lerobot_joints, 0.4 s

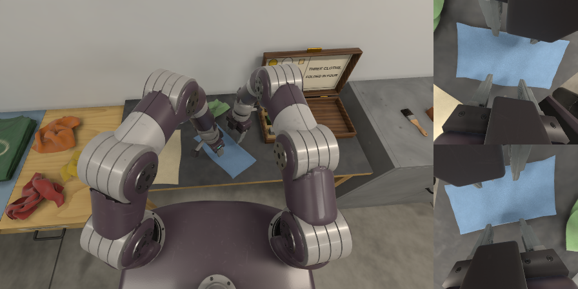R joints -10 56 19 74 15 37 -131, 495 -76 60, -11 14 -98, 78 63 0, 58. L joints -24 34 44 83 29 10 -55, 430 5 60, 13 -15 -98, -78 -63 -1, 56. Torso joints 831. Base. Head 0 60. Camera 10 0 830, 50 0 -87, 0 -100 0
{"right_j1.pos": -10.3, "right_j2.pos": 55.5, "right_j3.pos": 18.7, "right_j4.pos": 74.2, "right_j5.pos": 14.8, "right_j6.pos": 37.2, "right_j7.pos": -130.8, "right_grip.pos": 62, "left_j1.pos": -24.0, "left_j2.pos": 34.1, "left_j3.pos": 43.7, "left_j4.pos": 83.4, "left_j5.pos": 28.9, "left_j6.pos": 9.7, "left_j7.pos": -55.0, "left_grip.pos": 59, "t1.pos": 830.9, "forward.pos": 0.0, "left.pos": 0.0, "turn_left.pos": 0.0, "pan.pos": 0.0, "tilt.pos": 60.2}

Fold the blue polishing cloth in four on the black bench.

{"right_j1.pos": -10.9, "right_j2.pos": 60.5, "right_j3.pos": 19.0, "right_j4.pos": 70.4, "right_j5.pos": 15.8, "right_j6.pos": 36.1, "right_j7.pos": -134.1, "right_grip.pos": 65, "left_j1.pos": -24.6, "left_j2.pos": 36.8, "left_j3.pos": 49.1, "left_j4.pos": 76.8, "left_j5.pos": 34.6, "left_j6.pos": 7.9, "left_j7.pos": -57.5, "left_grip.pos": 59, "t1.pos": 831.0, "forward.pos": 0.1, "left.pos": -0.1, "turn_left.pos": 0.0, "pan.pos": 0.0, "tilt.pos": 60.2}
